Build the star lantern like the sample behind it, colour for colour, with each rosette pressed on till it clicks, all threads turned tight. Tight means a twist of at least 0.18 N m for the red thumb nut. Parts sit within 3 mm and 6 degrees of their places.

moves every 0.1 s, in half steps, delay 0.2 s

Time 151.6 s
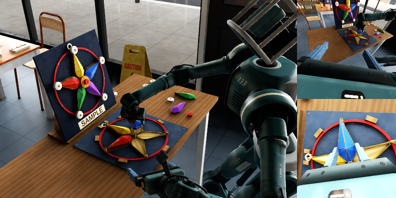C531 R481729569511587548597501477052e535674587 L496669430459535584591513539110e584685397

R498524500
R500520500
R500516500
R500512500
R500508500
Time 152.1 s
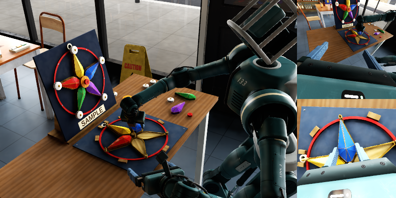C531 R481733569512587548597500477052e535676585 L496669430459535584591513539110e584685397

R500504500500500500510
R500502500500500500509
hold
hold
hold
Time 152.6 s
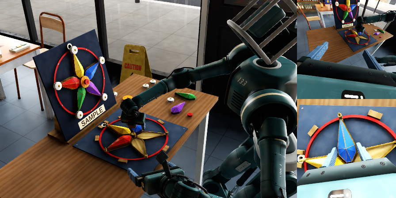C531 R481735569512587548597500477061e535676585 L496669430459535584591513539110e584685397

hold
R500482500
R501464504
R510444524500496500500
R520438551500490500508e505464587
R532452577500478500500e517450619
R543478591500468500500e529446629
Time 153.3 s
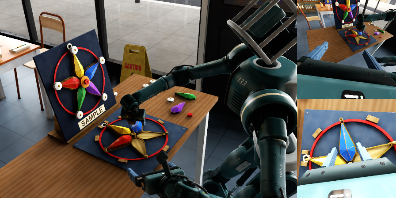C531 R481728570511587548598500478061e535674589 L496669430459535584591513539110e584685397

R556496594500462498500e545460627
R564500590500462498500
R570500584500460498500
R577500579500460498500
R580500572500460500500
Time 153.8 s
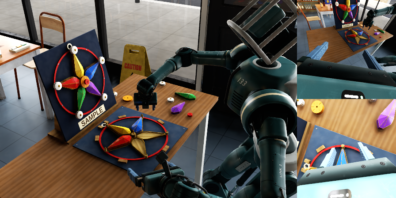C531 R493722593497587549600501505069e544663621 L496669430459535584591513539110e584685397

R581500568500460500500
R583502565502460498500
R584502565500462498500
R586500563500462500500
R588498562500462500500
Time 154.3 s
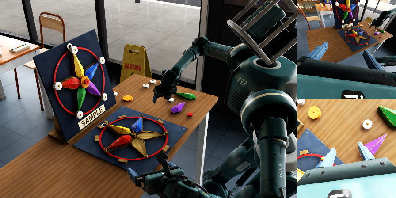C531 R514722612479587545591500541069e569660646 L496669430459535584591513539110e584685397

R588500562500460500500
R588500562500460500500
R589500560500462500500
R590500562502462500500
R586508564502466500500
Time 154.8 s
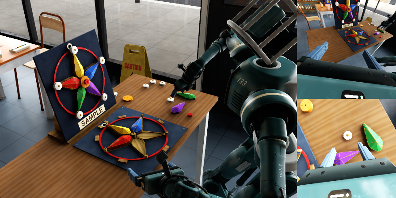C531 R536722628464587535571501571069e609654658 L496669431459535584591513539110e584685397

R580516562500472500500
R549528546500482500500e572482465
R518534527500492500500e518506490
R499528513e493514504
R497516507
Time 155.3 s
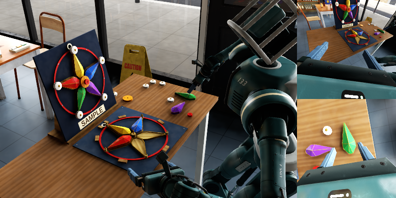C531 R556725643456586525549500587069e645644648 L497669430459535584591513539110e584685397

hold
R500502500
hold
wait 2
R494506501
R489514505
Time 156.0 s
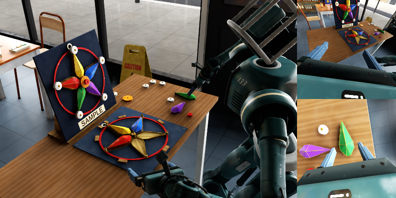C531 R556730645456586524548500588069e644646649 L496669430459535584591513539110e584685397

R485526505
R487534505498498500493
R491530504
R497522503
R498512500
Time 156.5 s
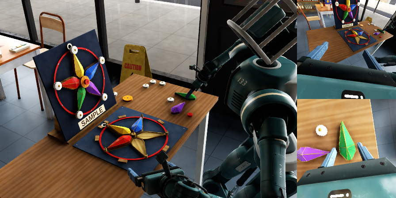C531 R553735646456587523548501588062e639648651 L496669430459535584591513539110e584685397

R500508500
hold
hold
hold
R500500500500500500486
hold
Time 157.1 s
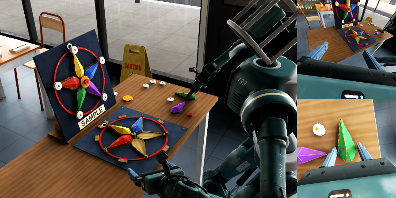C531 R553738646456587523548501588062e637649652 L496669430459535584591513539110e584685397

hold
hold
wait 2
R500482500
R497464497
R491440486500494500500
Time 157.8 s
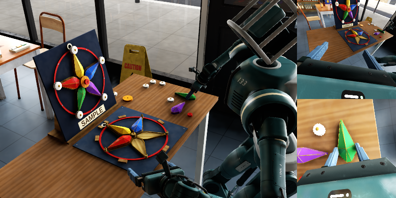C531 R553738646456587523548501588052e637649652 L496669430459535584591513539110e584685397

R479426470500486502500
R467440454500474500500
R458466442500466500500
R456486440500462500500
R458496442500460500500
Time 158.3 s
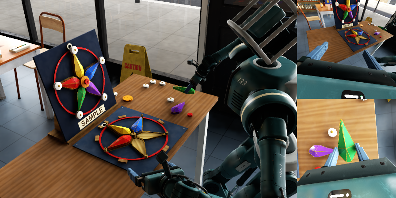C531 R548723639453587517535501594052e638646652 L496669430459535584591513539110e584685397

R460500443500460500500
R460502443500460500500
R460500443500462500500
R460500443500462500500
R462500443500462500500
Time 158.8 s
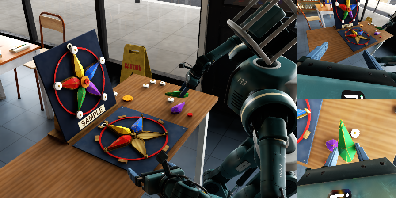C531 R538722625450587502504500600052e629648655 L496669431459535584591513539110e584685397

R462500443500460500500
R463500445498460500500
R463500445498462500500
R462500443500462502500
R462498443500462502500
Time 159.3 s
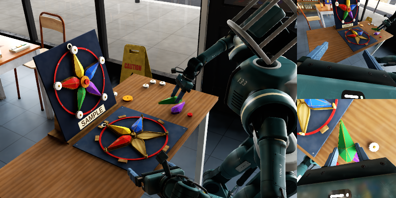C531 R528722610453587484469500595052e615653658 L496669430459535584591513539110e584685397

R465500444500462500500
R465500446500462500500e433510493
R465500446500460500500
R465498446500460500500
R465500444500462500500
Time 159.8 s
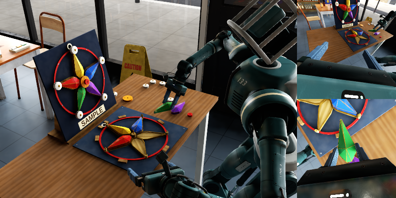C531 R519722595461587469438500578052e598657657 L496669431459535584591513539110e584685397

R465500444500462500500
R465500446500462500500
R465500446500462502500
R465500446500462502500
R467500446500460500500
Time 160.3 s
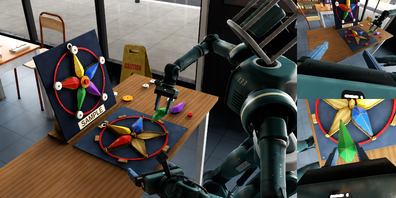C531 R510722581475587458414500552052e580660652 L496669430459535584591513540110e585685397

R468500448500460500500
R466500448500462500500e434504455
R466500448500462502500
R466500448500462502500
R468500448500462500500
